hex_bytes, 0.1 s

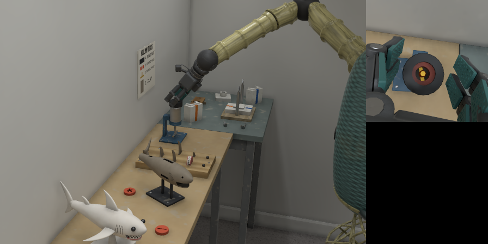R -16 623 1856, -55 79 26, 42 -1 91, 72. Camera 808, 1 37 93, 100 -3 0

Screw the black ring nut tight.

7F680280F7FC73E7FB5C3
